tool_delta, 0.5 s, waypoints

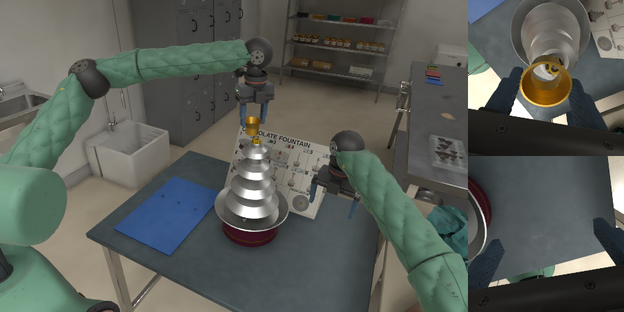R 310 613 696, 0 100 0, 83 0 -56, 110. L 71 425 876, 0 100 0, 94 0 35, 56. Base. Camera 885, 2 54 84, 100 -3 0

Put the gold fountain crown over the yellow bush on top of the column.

R500499499499500500500 L495516519500500500490 B500500499
